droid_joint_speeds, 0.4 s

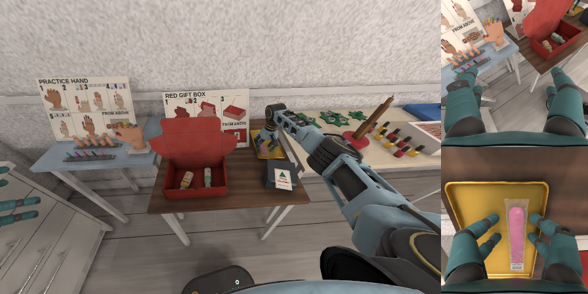R joints 66 34 -62 40 67 -83 -77, 598 -386 20, 0 0 -100, 19 98 0, 47, tips 19 -32 131, 19 32 132, -19 32 131, -19 -32 131. L joints -16 48 55 124 -83 91 -128, 399 384 280, 62 -49 -61, -70 -70 -14, 112, tips 19 66 131, 19 -66 131, -19 -66 131, -19 66 131. Torso joints 683. Base. Head -15 46. Camera 131 -20 585, 67 -18 -72, -26 -97 0

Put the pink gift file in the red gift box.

[0.00, -0.01, 0.00, -0.01, 0.00, 0.00, 0.00, 0.63, 0.000, 0.013, 0.000, 0.000, -0.012, -0.002, 0.000, -0.013, 0.000, 0.000, 0.013, 0.000, 0.00, 0.00, 0.00, 0.00, 0.00, 0.00, 0.00, 0.00, 0.000, 0.000, 0.000, 0.000, 0.000, 0.000, 0.000, 0.000, 0.000, 0.000, 0.000, 0.000, 0.000, 0.000, 0.000, 0.000, 0.00, 0.00]
